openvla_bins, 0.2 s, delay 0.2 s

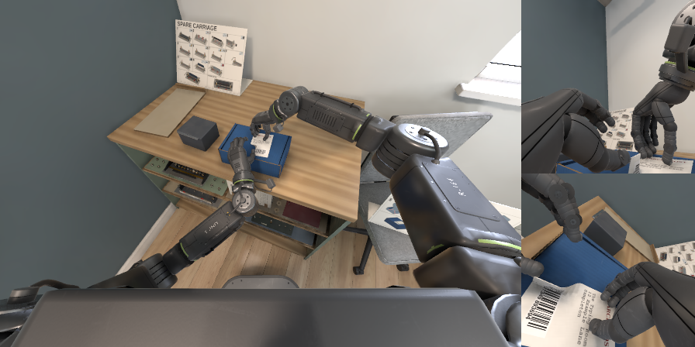R -1 -142 655, -4 55 83, -87 -43 25, 26, tips 15 20 105, 18 59 105, 3 59 106, -11 59 102, -23 61 92. L -41 -93 584, 22 -57 79, 51 76 40, 34, tips 15 -14 105, 18 -60 105, 3 -61 105, -11 -61 102, -23 -62 92. Base. Head 0 54. Camera 1340, 0 -58 -81

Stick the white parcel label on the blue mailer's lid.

128 128 128 128 128 128 87 128 128 128 128 128 128 128 128 128 128 128 128 128 128 128 127 126 125 116 122 149 61 128 125 128 128 129 128 128 129 127 128 129 128 128 128 128 128 128 128 128 128
